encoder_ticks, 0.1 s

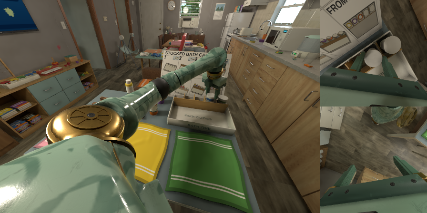R joints 141 62 -101 117 -109 129 -170, 400 -286 238, 0 0 -100, 0 100 0, 110. L joints 82 43 -44 64 99 -119 -129, 653 421 96, 26 1 -97, 2 -100 0, 49. Torso joints 256. Base. Head 62 38. Camera 142 76 433, 37 70 -61, 88 -47 0
3653,2753,895,3382,811,3516,116,110,2982,2538,1547,2777,3177,689,578,49,256,0,0,2048,2754,2479

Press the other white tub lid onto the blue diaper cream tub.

3653,2753,895,3382,811,3516,116,110,2981,2537,1548,2774,3174,693,575,38,256,0,0,2048,2754,2479
